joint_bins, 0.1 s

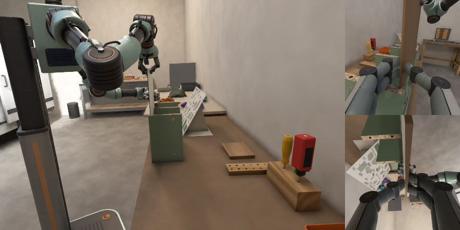R joints 10 59 140 86 -80 -102, 403 -189 422, 30 57 -76, -89 46 0, 0, tips 0 -2 143, 12 12 145, -12 12 145. L joints 21 -5 64 84 -100 -4, 477 -35 266, -22 -98 0, -98 22 1, 0, tips 0 10 145, 12 -7 147, -12 -7 146. Torso joints 818. Base. Camera 18 -1087 458, 47 85 -25, 87 -49 -4

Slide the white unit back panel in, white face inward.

128 128 128 128 128 128 0 128 128 128 128 128 128 128 128 128 128 128 128 128 128 128 10 128 130 128 128 126 128 128 127 128 128 128 128 128
